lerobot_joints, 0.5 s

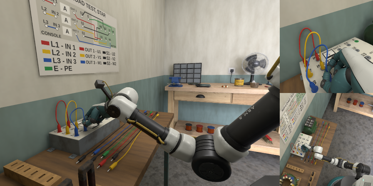R joints 30 17 99 6 -64 70, 652 -330 88, 61 41 -68, 60 -79 6, 0, tips 19 41 104, 20 50 105, 7 45 63, -10 43 56, -22 42 51. Torso joints 246. Base. Camera 291 122 306, 25 -95 -17, -97 -25 -2
{"j1.pos": 30.5, "j2.pos": 17.2, "j3.pos": 99.1, "j4.pos": 6.0, "j5.pos": -63.6, "j6.pos": 70.4, "grip.pos": 0, "thumb_x.pos": 18.9, "thumb_y.pos": 40.6, "thumb_z.pos": 103.7, "index_x.pos": 19.9, "index_y.pos": 50.0, "index_z.pos": 104.6, "middle_x.pos": 6.7, "middle_y.pos": 44.8, "middle_z.pos": 62.7, "ring_x.pos": -10.1, "ring_y.pos": 43.0, "ring_z.pos": 56.0, "little_x.pos": -22.0, "little_y.pos": 42.0, "little_z.pos": 51.1, "t1.pos": 246.0, "forward.pos": 0.0, "left.pos": 0.0, "turn_left.pos": 0.0}

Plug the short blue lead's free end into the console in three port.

{"j1.pos": 30.1, "j2.pos": 17.3, "j3.pos": 99.0, "j4.pos": 6.4, "j5.pos": -64.7, "j6.pos": 70.5, "grip.pos": 0, "thumb_x.pos": 18.9, "thumb_y.pos": 43.6, "thumb_z.pos": 101.7, "index_x.pos": 20.4, "index_y.pos": 49.5, "index_z.pos": 103.2, "middle_x.pos": 6.8, "middle_y.pos": 43.8, "middle_z.pos": 69.8, "ring_x.pos": -10.1, "ring_y.pos": 41.5, "ring_z.pos": 60.0, "little_x.pos": -21.5, "little_y.pos": 40.4, "little_z.pos": 54.6, "t1.pos": 244.8, "forward.pos": 0.1, "left.pos": -0.1, "turn_left.pos": 0.0}
